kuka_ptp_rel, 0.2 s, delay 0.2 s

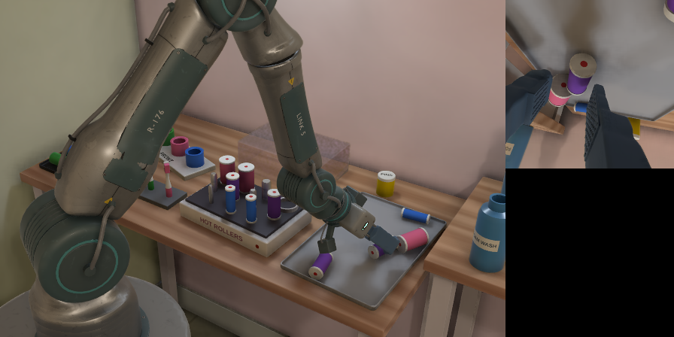R joints 23 33 132 -8 -30 3, 558 -202 50, 67 -21 -71, 29 96 0, 40. Torso joints 112. Base. Camera -367 -624 780, 68 53 -51, 60 -80 -2

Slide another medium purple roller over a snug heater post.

PTP_REL {A1 -0.07, A2 0.88, A3 0.00, A4 0.27, A5 -0.89, A6 -0.23}
